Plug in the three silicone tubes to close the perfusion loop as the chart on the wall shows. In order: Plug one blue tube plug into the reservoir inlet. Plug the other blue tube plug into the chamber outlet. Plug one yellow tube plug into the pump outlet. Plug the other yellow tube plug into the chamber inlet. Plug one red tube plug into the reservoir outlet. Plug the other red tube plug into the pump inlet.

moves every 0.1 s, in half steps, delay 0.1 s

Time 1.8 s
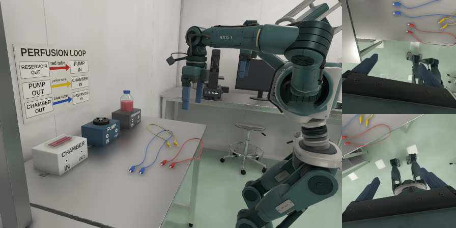C516 R589524510500600500544500590110e617482579 L520544428501600500545500589110e580491382

hold
B501501503
B505502511
B511504522
B517507533
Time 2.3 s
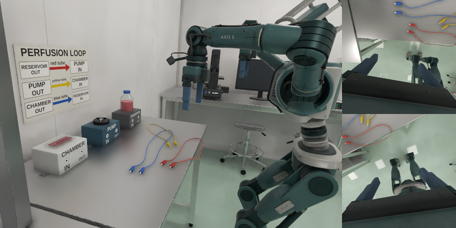C516 R586523509500600500541500591110e612482578 L520544424500600500542500591110e581491380

B522509544
B527511553
B530513562
B534515569
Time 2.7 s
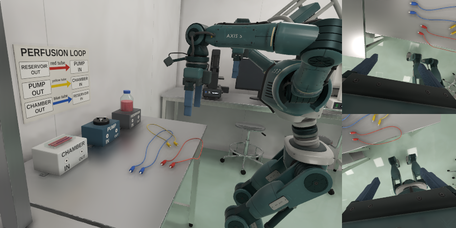C516 R574523500500600500530500595110e595482574 L519544409501600500531500595110e584491374

B536517575
B539518579
B540519582
B540519583
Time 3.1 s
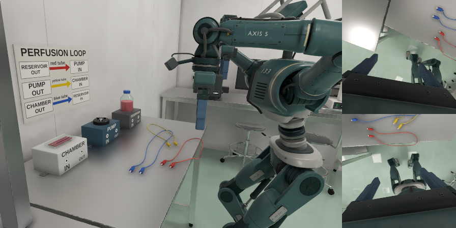C516 R556524482500600500509500600110e562482559 L522544381501600500509500600110e593491361

B540519583
B539518581
B537517577
B535516572
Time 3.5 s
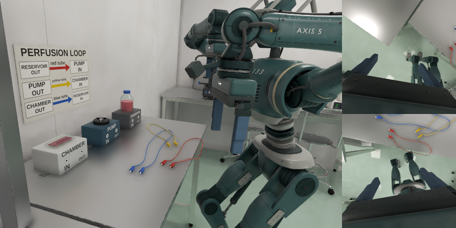C516 R541524458501600500485500599110e528482535 L532544352501600500485500599110e606491349

B532514566
B528512558
B524510549
B519508539
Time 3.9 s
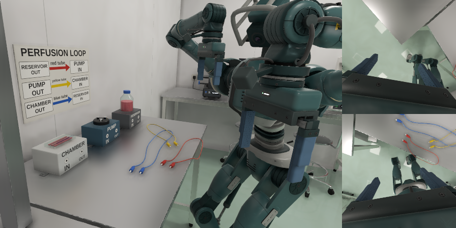C516 R534524438501600500467500594110e506482509 L545544332501600500468500595110e618491342

B514506528
B508504517
hold
hold
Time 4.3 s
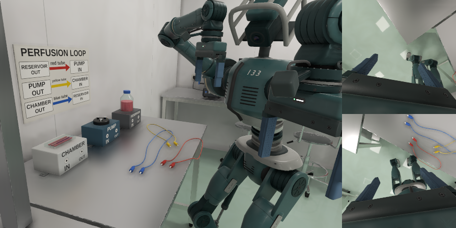C516 R532524430500600500460500592110e498482496 L551544325501600500461500592110e624491340

hold
hold
hold
hold
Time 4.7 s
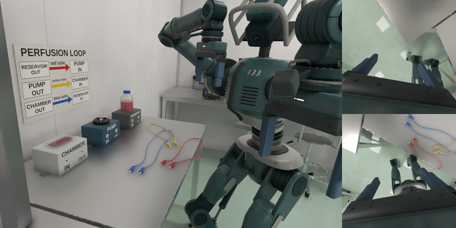C516 R532524430500600500460500592110e498482496 L551544325501600500461500592110e624491340

hold
R488516502499496503460
R472534504497492505460
R452558508498488507460
R439574513497484509460
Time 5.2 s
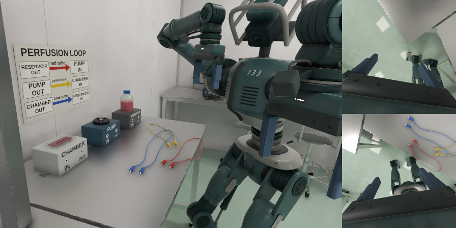C516 R530527430499600499458500591101e497484497 L551544325501600500461500592110e624491340

R433584512495480510460
R433584512493480511460
R433582512493480511460e476546543
R433582512495480510465
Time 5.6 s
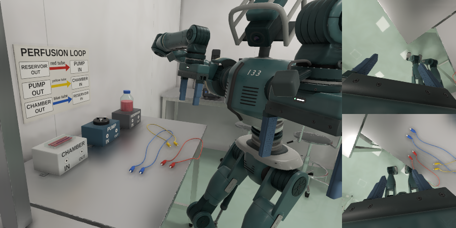C516 R517543432493600495447500585065e490495504 L551544325501600500461500592110e624491340

R433584512495480510500
R434584510493482511500
R432582511491482511500
R435582512492480509500
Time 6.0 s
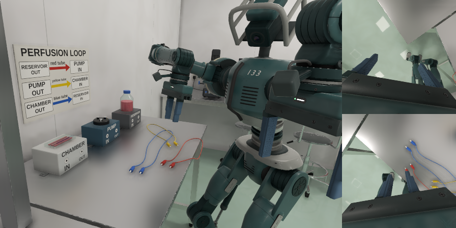C516 R501563435486598488434500575030e485508515 L551544325501600500461500592110e624491340

R435584512492480509500
R434584510490480509500
R434582510490482509500
R435582512490482507500e502542535
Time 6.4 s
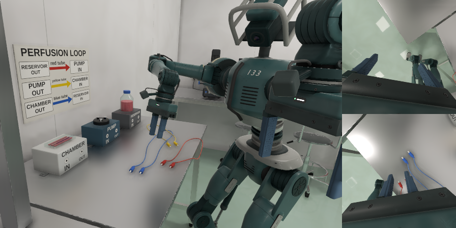C516 R489578436483597480425500566030e484517521 L551544325501600500461500592110e624491340

R435582512490482507500
R437578511492482507500
R448564508494484506500
R464544505493488504500
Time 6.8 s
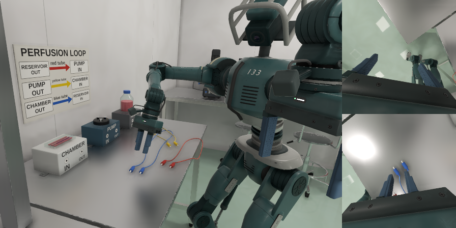C516 R475595439481594472417500556030e485526528 L551544325501600500461500592110e624491340

R482522503
R494508502
hold
hold
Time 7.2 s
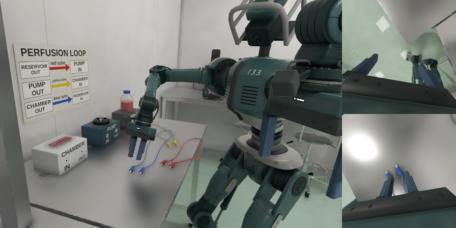C516 R470601439481593468414500551030e485530530 L551544325501600500461500592110e624491340

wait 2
R496516493
R492532488
R493542490500502500500
R494538494
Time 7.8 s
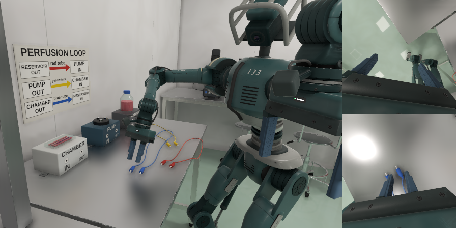C516 R469604438481593468414500552030e485531528 L551544325501600500461500592110e624491340

R497532497
R500522500
R500512500
R500504500
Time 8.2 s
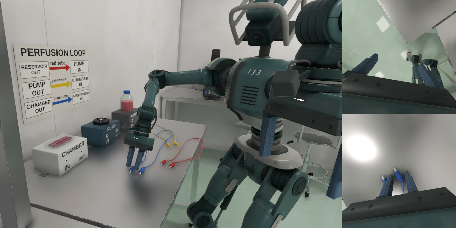C516 R469611437481593468415501552030e485535526 L551544325501600500461500592110e624491340

hold
R500500500501500502470
R500500500
R500500500500500500500
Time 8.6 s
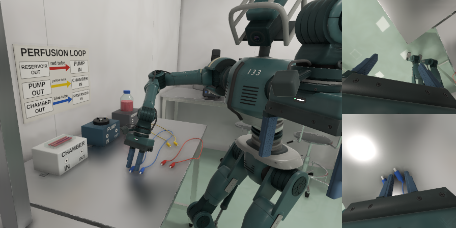C516 R469611437480593468415500552026e485535526 L551544325501600500461500592110e624491340

hold
R500500500
hold
hold
hold
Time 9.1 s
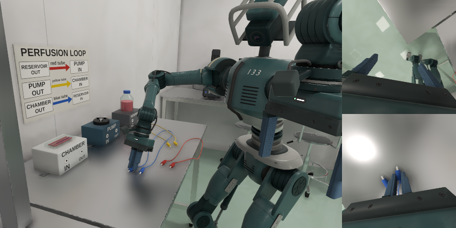C516 R469611437480593468415500553012e485535526 L551544325501600500461500592110e624491340

R500484500500506500500
R498468507500514500500
R497454530500522500500
R499452557500528500500
R498456587500532500500
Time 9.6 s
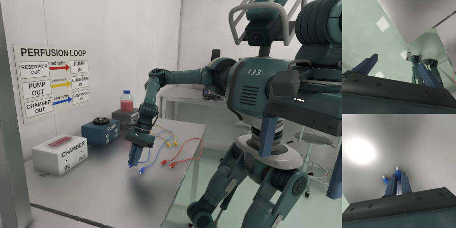C516 R468606439477593470420500560012e485533528 L551544325501600500461500592110e624491340

R499466605500532500500
R498470616499532498500
R498474616501532497500
R498478616502532499500
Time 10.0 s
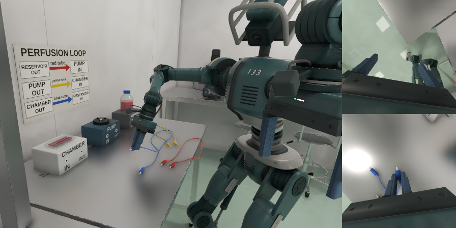C516 R468598460471592475435500576012e491528547 L551544325501600500461500592110e624491340

R499486618502532499500
R499496620500532500500
R499502620500532500500
R499506620500532500500
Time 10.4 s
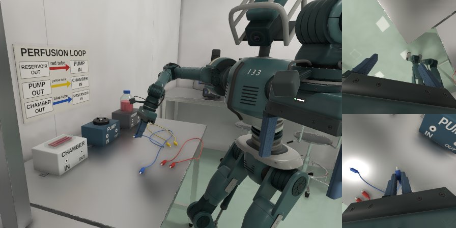C516 R467595484466593483455500589012e504527565 L551544325501600500461500592110e624491340

R499504620502532499500
R499504620502532499500
R499504620502534499500
R499506620500534500500e583500539
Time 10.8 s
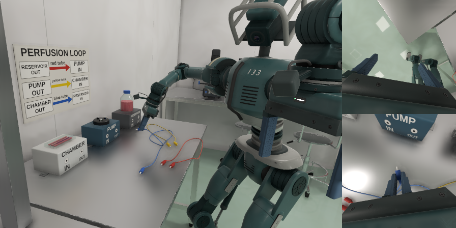C516 R467595509464593491476500597012e521527579 L551544325501600500461500592110e624491340

R499506620500532500500e582502533
R497506618500532500500e573504527 Le500502500
R492508609500534500500e558502518
R479518594500536500500
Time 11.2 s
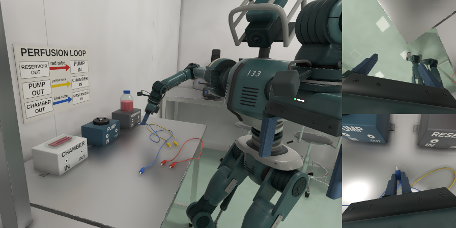C516 R466597537463593501503500600012e541527588 L551544325501600500461500592110e624491340

R469524577502536499500
R467522554502530499500
R473518535502522499500
R484510517500512500500
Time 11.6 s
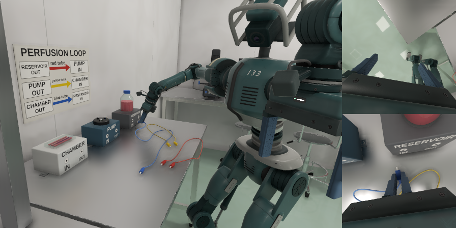C516 R461601551464593509524500597012e539527587 L551544325501600500461500592110e624492340

hold
hold
hold
R492500515
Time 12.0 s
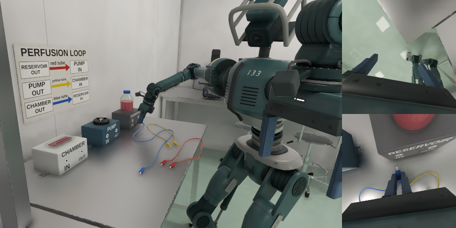C516 R459602553465593511529500596012e538527587 L551544325501600500461500592110e624492340

R485500528
R482500524
R481498512
R479498507
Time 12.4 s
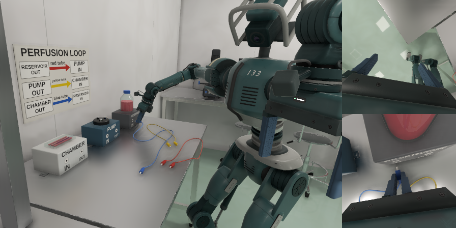C516 R455602557465593511529500596012e537527587 L551544325501600500461500592110e624491340

R481500506
R481500506
R481500506
R479500507
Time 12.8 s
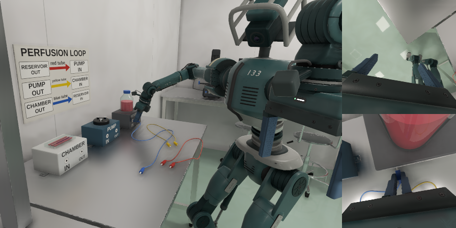C516 R452602558465593510529500596012e535527586 L551544325501600500461500592110e624491340

R475500508
hold
hold
R494500502
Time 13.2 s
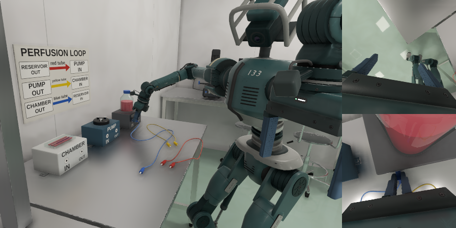C516 R451602558466594510529500596012e533527585 L551544325501600500461500592110e624491340

R502500499
R504500499
hold
hold
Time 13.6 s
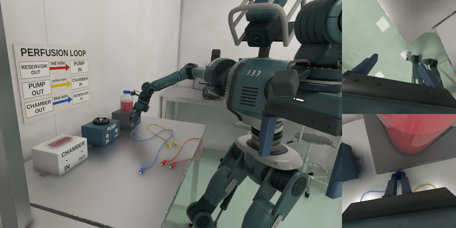C516 R451602558464593511529500596012e534527586 L551544325501600500461500592110e624492340

R502498499500500500518
hold
hold
hold
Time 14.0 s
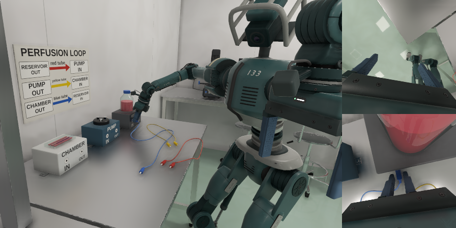C516 R451602558464593511529500596028e534527586 L551544325501600500461500592110e624491340

R502498499500498500500
R506488498500494500500
R512474492500488500500
R520464475500480500500
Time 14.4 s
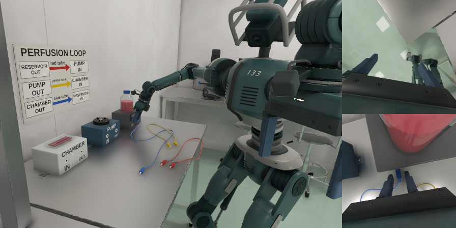C516 R452599558464593509525500597030e536527586 L551544325501600500461500592110e624491340

R527462458500472500500
R530470436500466500500e518506505 Le500498500
R533482423499464498500
R529490411500464500500
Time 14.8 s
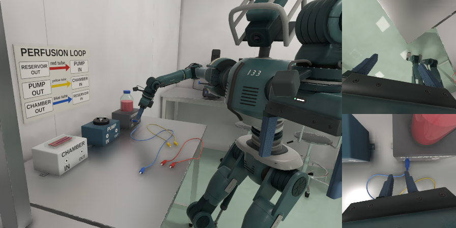C516 R458593548463593502506500600030e540527587 L551544325501600500461500592110e624491340

R528496408500464500500
R523502399500464500500
R519506394499464498500
R518508390499464498500
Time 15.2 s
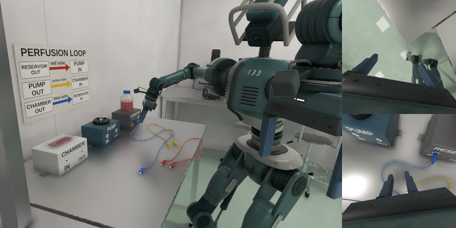C516 R464593525464593492477500597030e533527585 L551544325501600500461500592110e624491340

R518510390500466500500
R518510388498466501500
R516508388498466501500
R518508390500466500500e424498450
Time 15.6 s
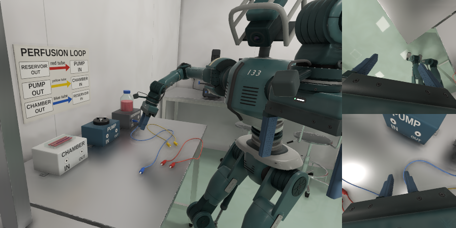C516 R467595505467593484456500590030e522527580 L551544325501600500461500592110e624491340

R518508390500466500500e424498444
R518508390500464500500e426500437
R519510392500464500500e431504431
R517508392498466501500e435500424
